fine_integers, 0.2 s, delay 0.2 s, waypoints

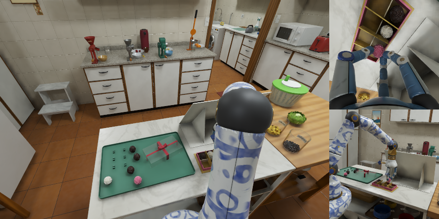R 426 -243 68, 0 1 -100, 100 -3 0, 14, tips 0 -34 146, 5 1 148, -6 1 147. Base. Camera 24 130 651, 77 -19 -61, -24 -97 0
42649,-24299,6781,-22525,-21843,-49,1423,0,-3449,14618,506,148,14759,-551,95,14719,0,0,0

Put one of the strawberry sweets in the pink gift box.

42610,-24123,4422,-22433,-21956,40,2201,0,-1952,14156,-1659,-995,13187,1605,-922,13171,-6,10,3
